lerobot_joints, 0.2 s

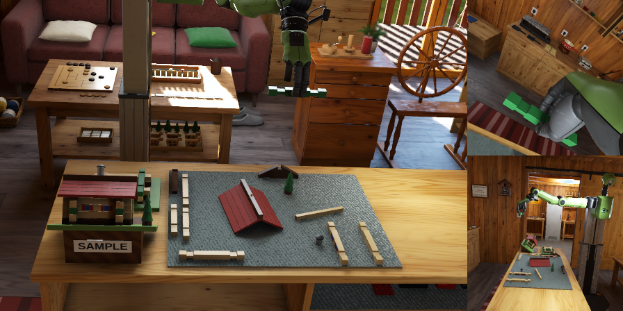R joints 72 69 25 -74 31, 328 -846 508, 3 -1 -100, -6 -100 1, 14, tips 15 33 124, 24 61 125, 6 61 125, -10 43 56. Torso joints 909. Base. Camera 25 -2123 1036, 11 87 -49, 99 -8 8
{"j1.pos": 71.8, "j2.pos": 69.2, "j3.pos": 25.3, "j4.pos": -74.5, "j5.pos": 31.3, "grip.pos": 14, "thumb_x.pos": 14.7, "thumb_y.pos": 32.5, "thumb_z.pos": 124.3, "index_x.pos": 23.5, "index_y.pos": 61.2, "index_z.pos": 125.2, "middle_x.pos": 6.1, "middle_y.pos": 60.9, "middle_z.pos": 125.3, "ring_x.pos": -9.8, "ring_y.pos": 43.0, "ring_z.pos": 55.8, "t1.pos": 908.6, "forward.pos": 0.0, "left.pos": 0.0, "turn_left.pos": 0.0}

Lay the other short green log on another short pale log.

{"j1.pos": 71.9, "j2.pos": 69.3, "j3.pos": 25.2, "j4.pos": -74.5, "j5.pos": 31.2, "grip.pos": 0, "thumb_x.pos": 15.3, "thumb_y.pos": 44.6, "thumb_z.pos": 120.9, "index_x.pos": 22.6, "index_y.pos": 55.3, "index_z.pos": 123.4, "middle_x.pos": 5.9, "middle_y.pos": 55.0, "middle_z.pos": 122.7, "ring_x.pos": -9.8, "ring_y.pos": 42.2, "ring_z.pos": 56.5, "t1.pos": 908.6, "forward.pos": -56.1, "left.pos": 0.0, "turn_left.pos": 0.1}
